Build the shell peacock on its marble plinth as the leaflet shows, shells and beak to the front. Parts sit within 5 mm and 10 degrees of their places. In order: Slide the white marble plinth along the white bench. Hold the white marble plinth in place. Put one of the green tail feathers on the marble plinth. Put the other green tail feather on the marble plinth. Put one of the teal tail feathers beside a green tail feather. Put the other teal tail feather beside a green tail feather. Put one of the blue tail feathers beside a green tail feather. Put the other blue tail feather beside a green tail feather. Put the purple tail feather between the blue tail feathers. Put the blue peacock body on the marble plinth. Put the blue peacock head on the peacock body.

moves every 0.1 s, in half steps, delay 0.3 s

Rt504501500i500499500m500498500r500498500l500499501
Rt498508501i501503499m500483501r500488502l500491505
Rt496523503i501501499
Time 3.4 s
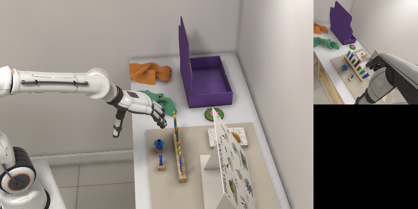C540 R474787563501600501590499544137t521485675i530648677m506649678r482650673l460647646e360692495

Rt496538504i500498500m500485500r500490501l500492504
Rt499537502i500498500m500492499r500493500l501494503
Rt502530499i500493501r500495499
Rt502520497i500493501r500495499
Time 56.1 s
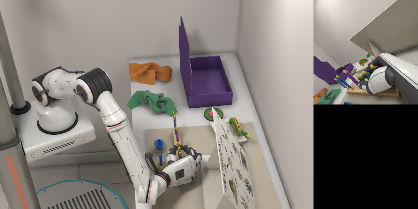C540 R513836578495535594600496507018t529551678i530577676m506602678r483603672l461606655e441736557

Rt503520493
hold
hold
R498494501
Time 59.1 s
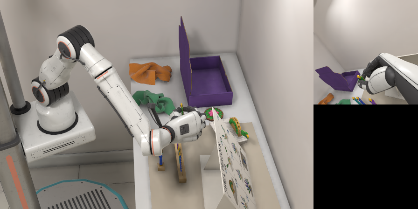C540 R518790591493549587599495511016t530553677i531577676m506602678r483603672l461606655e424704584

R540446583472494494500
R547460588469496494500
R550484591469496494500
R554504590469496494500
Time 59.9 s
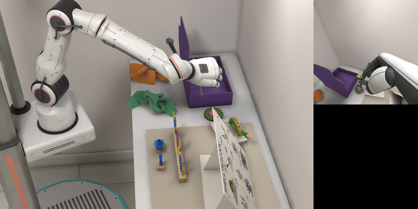C540 R537774625491580559598496521016t530553677i531578676m506602678r483603672l461606655e418696605

R543574558479498494500
R539582553479498494500
R537584548482498494500
R537586545483498496500
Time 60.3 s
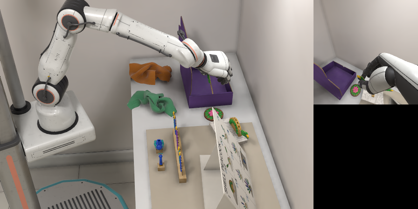C540 R548788639491590543597497526016t530553677i531578676m506602678r483603672l461606655e426700609

R533590540483498496500
R532592539483498496500
R532594536485498494500
R531592531486498496500
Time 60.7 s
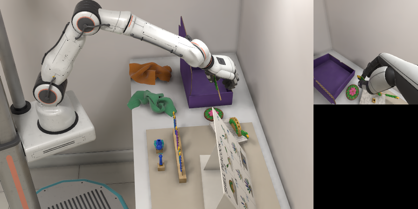C540 R557806649492595530596499528016t530553677i531578676m506602678r483603672l461606655e437706615

R525578518489498496500
R518558506493500498500
R509534498496500498500
R502516496
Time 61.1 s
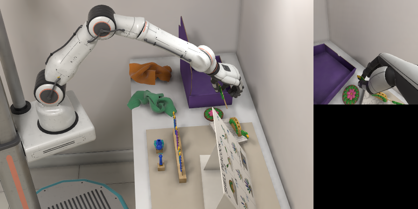C540 R564825657493598519595500530016t530553677i531578676m506602678r483603672l461606655e448715620

hold
hold
R497500500
hold
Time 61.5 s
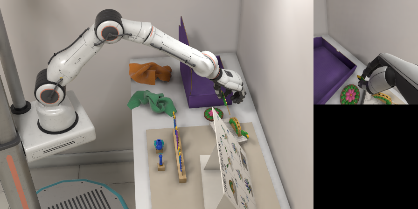C540 R566831657494598517595500531016t530553677i531578676m506602678r483603672l461606655e450717620

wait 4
R497498497
hold
hold
hold
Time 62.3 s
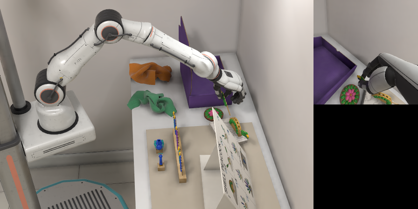C540 R566832656494598517595500531016t530553677i531578676m506602678r483603672l461606655e450717620

R499500496497500497500
R500502490
R500504487499500496500
R501506486
R501506489500500500500
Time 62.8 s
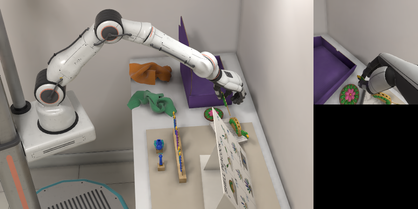C540 R566832656496599516595499531016t530553677i531578676m506602678r483603672l461606655e450717620

R503506487
R503506485
R503508482
R502508483
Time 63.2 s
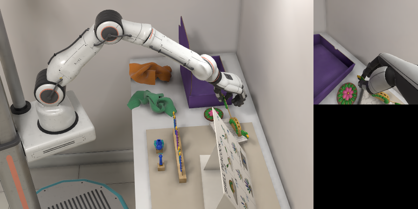C540 R567834653497599515595499531016t530553677i531578676m506602678r483603672l461606655e451718619

R501506486
R501502492
R501502494
hold
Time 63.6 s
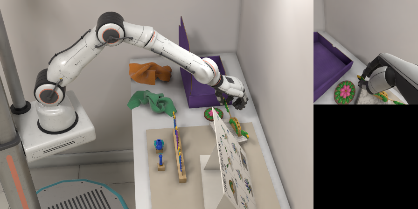C540 R568836649496599515595499531016t530553677i531578676m506602678r483603672l461606655e452719618

hold
hold
R499498498t505485499i499507500
Rt510487498
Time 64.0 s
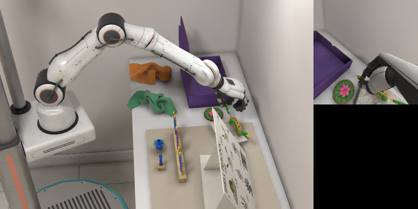C540 R568836649496599515595499531016t530553677i531578676m506602678r483603672l461606655e452719617

Rt513488497i498508500
Rt502485499i499508500
Rt493493501i500510501
Rt490497502i501508502
Rt493503502
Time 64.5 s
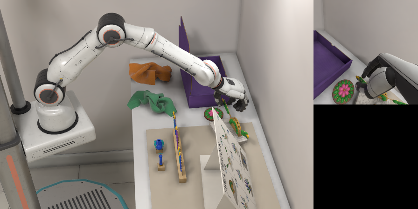C540 R568836648497599515595499531032t541540675i530585676m506602678r483603672l461606655e452719617

Rt496503501i500501501
hold
hold
hold
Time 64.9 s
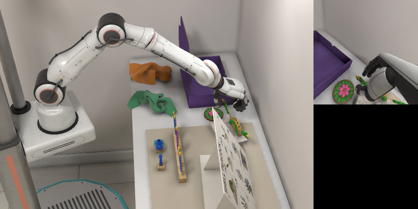C540 R568836648497599515595499531041t531536677i530594678m506602678r483603672l461606655e452719617

R494476508
R490452516
R483426517
R471416509503500500500
R461408491507502502500
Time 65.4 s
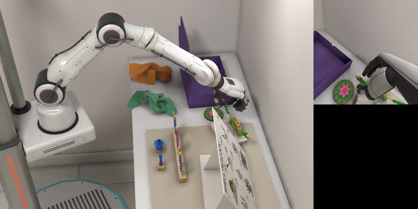C540 R568833650497599516595498531040t530537677i530594678m506602678r483603672l461606655e450717618

R453410469507504502500
R449416457508504504500
R448420452510502502500
R447424448511502504500
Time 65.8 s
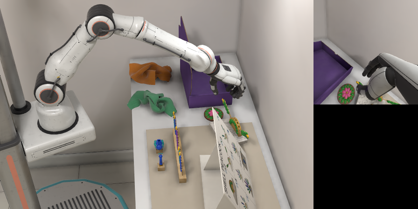C540 R561815650497598518596497529040t530537677i530594678m506602678r483603672l461606655e438707616

R444428442511504504500
R443434438511504504500
R441436432511504504500
R442444426512504505500
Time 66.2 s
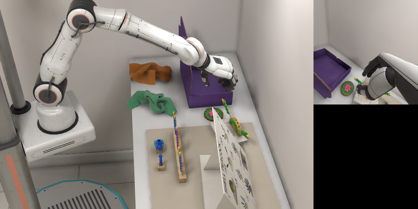C540 R550798639497597525596496526040t530537677i530594678m506602678r483603672l461606655e424698611

R442450421514504504500
R442462418515504506500
R443474412517506504500
R444490407517506504500
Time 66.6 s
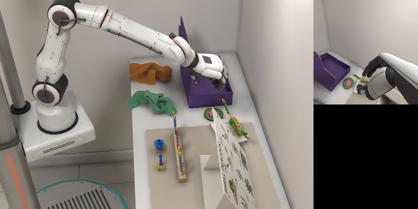C540 R538785625497594534597495522040t530537677i530594678m506602678r483603672l461606655e411694608

R448504406517504504500
R453520402515504506500
R459534404515506506500
R463548408515506503500
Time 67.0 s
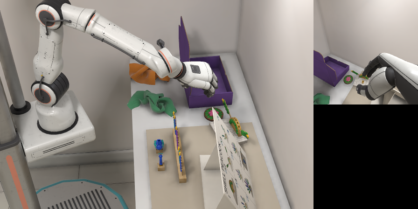C540 R527780606498589545598494517040t530537677i530594678m506602678r483603672l461606655e406693604

R468558415514504501500
R472570416513504503500
R479576421511506504500
R484578430511504504500
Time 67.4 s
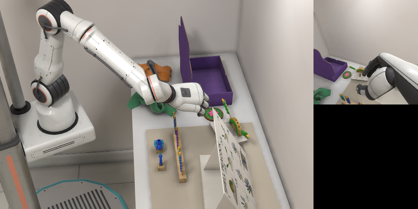C540 R518788587499583555599494512040t530537677i530594678m506602678r483603672l461606655e411696595

R487580441510504502500
R491576461
R496560483
R497536497
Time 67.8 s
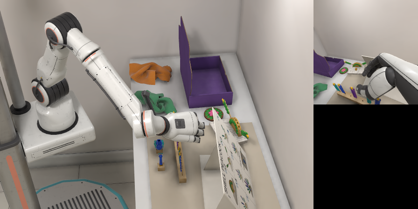C540 R514804571499578563600495508040t530537677i530594678m506602678r483603672l461606655e420703581

R497514500
R498502501500500500500
hold
hold
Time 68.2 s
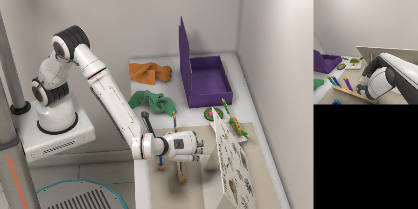C540 R514815567499577564600495507040t530537677i530594678m506602678r483603672l461606655e424707576

R498498501
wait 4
R498498504
hold
hold
hold
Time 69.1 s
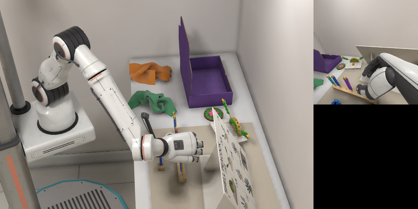C540 R514816567499577564600495507040t530537677i530594678m506602678r483603672l461606655e424707576

R500526503499502498500
R499552506
R499556506
R500546503
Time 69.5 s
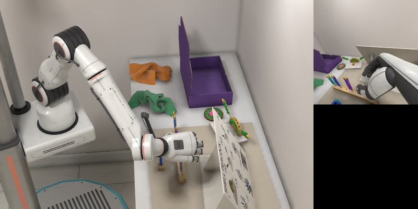C540 R514818567500577564600495507040t530537677i530594678m506602678r483603672l461606655e424708576

R498532501
R497522503
R497512503
R498506501
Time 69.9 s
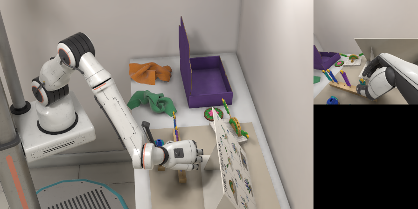C540 R514828567500577564600495507040t530537677i530594678m506602678r483603672l461606655e428712572

hold
hold
hold
R498500501498500501500
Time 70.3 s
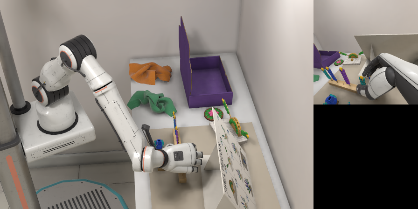C540 R514830567500577564600495506040t530537677i530594678m506602678r483603672l461606655e429713571

R497500500
hold
R499498498
hold
hold
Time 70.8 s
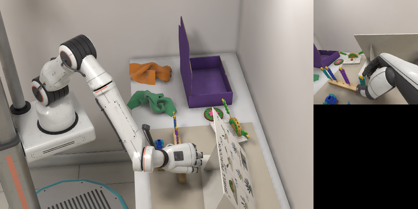C540 R514831567499577564600496506040t530537677i530594678m506602678r483603672l461606655e429713572

hold
Rt499516500i501490499
hold
Rt500516500i500490499
Rt500507500i499489498
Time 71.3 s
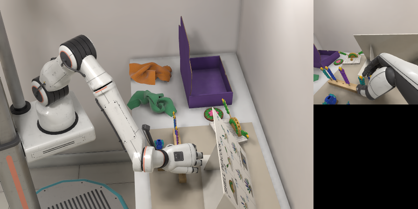C540 R514831567499577564600496507037t530539677i530592678m506602678r483603672l461606655e429713571

Ri499489497
Ri499488496
Rt500507497i499487495
Ri499487495
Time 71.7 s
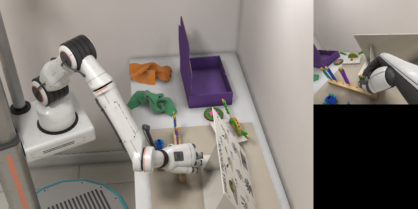C540 R514831567499577564600496507018t529552678i530579676m506602678r483603672l461606655e429713571

Rt500510496i499486494
Rt501515495i499486494
Rt503520493i499485493
hold
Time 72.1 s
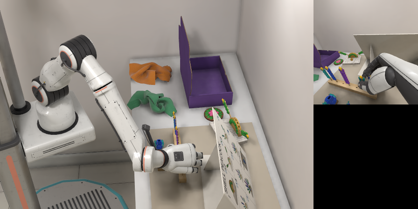C540 R514831567499577564600496507018t528550678i530576675m506602678r483603672l461606655e429713571

hold
R500494503t500505500i498488496
R500488503t500510499i498488495
R497480503t500516497i498487494
R497470503t502524494i498485493
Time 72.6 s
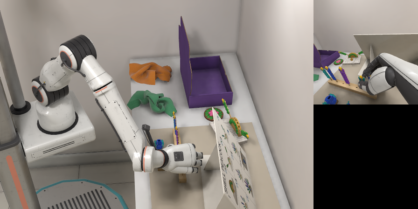C540 R514831567499577564600496507017t529551677i531576675m506602678r483603672l461606655e429713572

R498462501t503526492
R500458500t503523493i499485493
R498454501
R498454501
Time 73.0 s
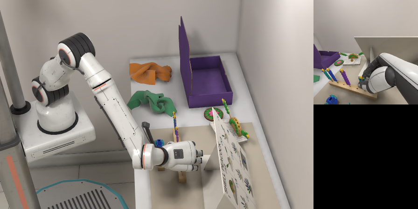C540 R514826567499577563600496506017t528551679i528576675m506602678r483603672l461606655e427710574

R498468501
R498486501
R498496501
hold
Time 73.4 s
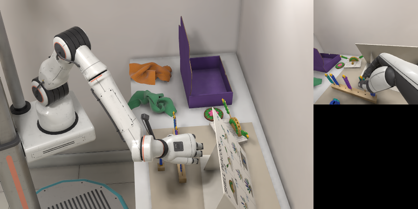C540 R514816567500577563600495506017t528552679i528576675m506602678r483603672l461606655e423707577

hold
hold
R500476510
R504452517497498500500
R513432538492496499500
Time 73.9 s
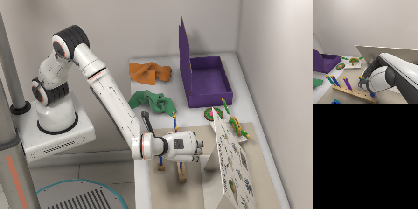C540 R514816567499577564600496506017t528552679i528576675m506602678r483603672l461606655e423707577

R522422557486494499500
R526422572484494500500
R530424577484492500500
R535432580483492498500
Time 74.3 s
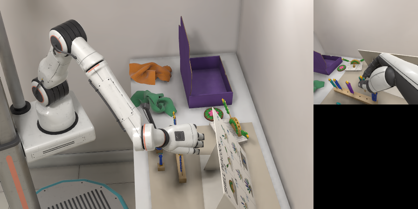C540 R516805572499580560600495508017t528552679i528576675m506602678r483603672l461606655e418701586

R536440582482492497500
R541448588482492497500
R545460590482492497500
R548474590482492497500
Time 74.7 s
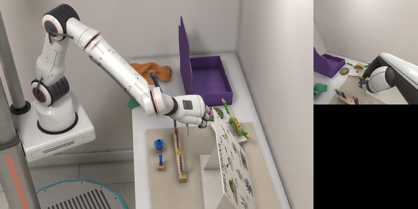C540 R523790588496587549599497514017t528552679i528576675m506602678r483603672l461606655e412695598

R551486590482492497500
R555502592479492497500
R555516589479492497500
R557530588482492497500
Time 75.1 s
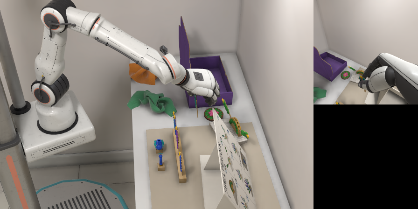C540 R533783608494593536598498521017t528552679i528576675m506602678r483603672l461606655e413695605

R555540579483492496500
R554552575483492496500
R552558569483494496500
R552566566485494497500
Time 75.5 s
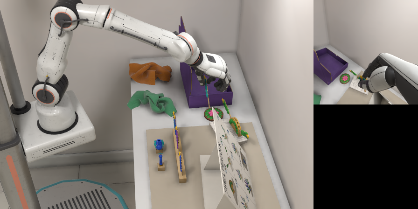C540 R546787626493598521596501528017t528552679i528576675m506602678r483603672l461606655e422698610

R549568563486494496500
R547574557486494496500
R544574550486496496500
R536568535492496496500
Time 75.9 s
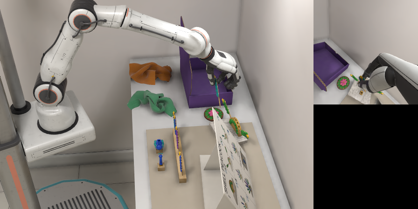C540 R557800641493599508594504533017t528552679i528576675m506602678r483603672l461606655e435705616

R525554518495498497500
R515534503
R504516499
hold
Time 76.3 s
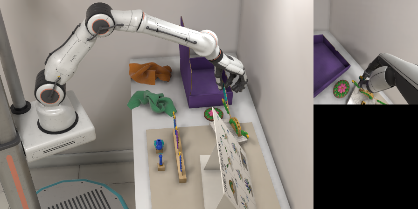C540 R566815651494600499593505536016t528552679i528576675m506602678r483603672l461606655e445713621

hold
hold
hold
hold
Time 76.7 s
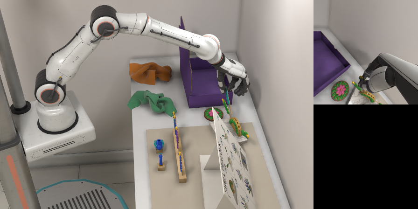C540 R568818651495600499593505536016t528552679i528576675m506602678r483603672l461606655e446714621

hold
R497500497
hold
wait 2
R500500497498496501500
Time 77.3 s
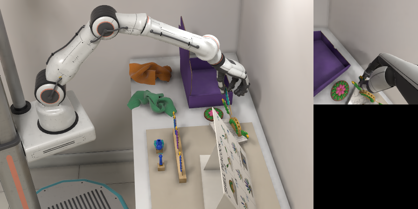C540 R568818651495600499593505536016t528552679i528576675m506602678r483603672l461606655e446714621

R503504495495494504500
R502506493497496503500
R501508494
R501508492
R502508490
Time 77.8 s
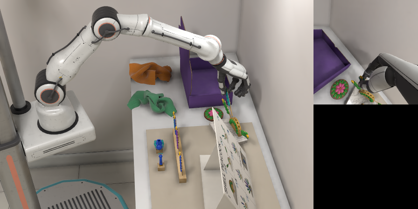C540 R569819650494600497592507538016t528552679i528576675m506602678r483603672l461606655e448715621

R503510487
R501512486
R500514487
R501512489
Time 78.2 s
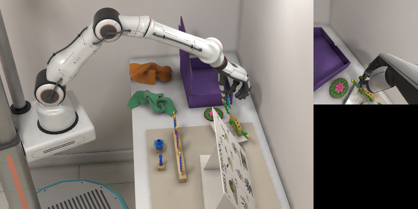C540 R569822648494600497592507538016t528552679i528576675m506602678r483603672l461606655e449716621

R501508494
R499502496
R499500498
hold
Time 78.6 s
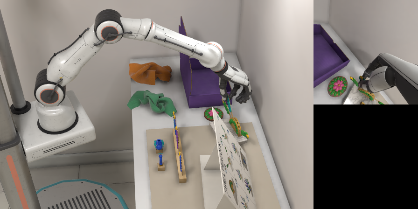C540 R570825646494600497592507538016t528552679i528576675m506602678r483603672l461606655e450717620

R499500498
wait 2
Rt506482500i499507500
Rt512484499i498507500
Rt516484499i497507500
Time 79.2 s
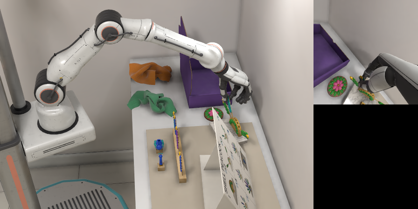C540 R570825646494600497592507538016t529552679i528576675m506602678r483603672l461606655e450717620

Rt503481499i499507500
Rt493494499i502510501
Rt488501499i503510502
Rt492507500i503507503
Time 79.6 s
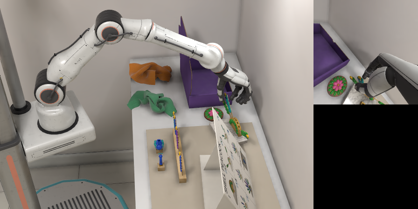C540 R570825645494600497592507538036t542536678i525583675m506602678r483603672l461606655e451718620

Rt496506500i502502502
hold
hold
hold
